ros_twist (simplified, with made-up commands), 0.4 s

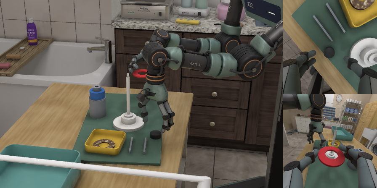R 565 -44 163, 57 80 -20, 82 -54 19, 57, tips 0 -37 146, 12 30 146, -12 45 147. L 602 162 63, 0 1 -100, 44 -90 -1, 72, tips 0 45 145, 12 -43 147, -12 -45 147. Base. Camera 1071 1344 757, -30 -85 -42, -94 34 0

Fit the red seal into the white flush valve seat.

right_twist: {linear: {x: 0.132, y: 0.129, z: 0.143}, angular: {x: -0.01, y: 0.01, z: 0.38}}
right_gripper: {position: 0.043}
right_thumb: {thumb_x: 0.000, thumb_y: 0.000, thumb_z: 0.000}
right_index: {index_x: 0.000, index_y: 0.000, index_z: 0.000}
right_middle: {middle_x: 0.000, middle_y: 0.000, middle_z: 0.000}
left_twist: {linear: {x: 0.000, y: 0.000, z: 0.000}, angular: {x: 0.00, y: 0.00, z: 0.00}}
left_gripper: {position: 0.072}
left_thumb: {thumb_x: 0.000, thumb_y: 0.000, thumb_z: 0.000}
left_index: {index_x: 0.000, index_y: 0.000, index_z: 0.000}
left_middle: {middle_x: 0.000, middle_y: 0.000, middle_z: 0.000}
cmd_vel: {linear: {x: 0.000, y: 0.000}, angular: {z: 0.000}}
